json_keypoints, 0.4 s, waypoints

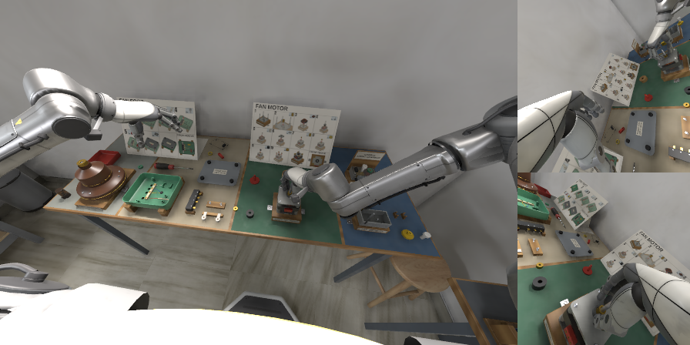R 522 -55 139, 5 3 -100, 87 50 6, 24, tips 15 30 134, 25 70 135, 7 71 135, -11 44 71. L 541 385 338, 26 8 -96, -71 69 -14, 104, tips 9 10 133, 25 -112 135, 7 -113 135, -11 -113 131. Base. Head 7 49. Camera 133 12 682, 65 8 -75, 13 -99 0
{"right": {"points": [516.0, -58.5, 258.3, 502.7, -66.2, 137.3, 540.9, -44.2, 139.7], "thumb": [15.2, 30.2, 134.3], "index": [25.4, 70.4, 135.1], "middle": [6.7, 70.7, 135.2], "ring": [-10.6, 43.6, 70.8]}, "left": {"points": [509.5, 375.4, 453.9, 496.9, 427.5, 329.9, 585.2, 342.5, 347.0], "thumb": [8.8, 9.9, 133.1], "index": [24.9, -112.4, 134.9], "middle": [6.5, -112.6, 135.3], "ring": [-11.4, -113.2, 131.3]}, "base": [0.0, 0.0, 0.000], "head": [0.129, 0.850]}

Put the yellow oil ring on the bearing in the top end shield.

{"right": {"points": [515.5, -58.3, 322.6, 502.1, -66.0, 201.5, 540.7, -43.9, 204.0], "thumb": [15.0, 30.0, 134.2], "index": [25.4, 70.0, 135.1], "middle": [6.7, 70.5, 134.6], "ring": [-10.7, 43.6, 70.5]}, "left": {"points": [509.4, 375.4, 453.9, 496.8, 427.6, 330.0, 585.1, 342.6, 347.0], "middle": [6.5, -112.5, 135.3]}, "base": [-0.2, 0.1, 0.000]}
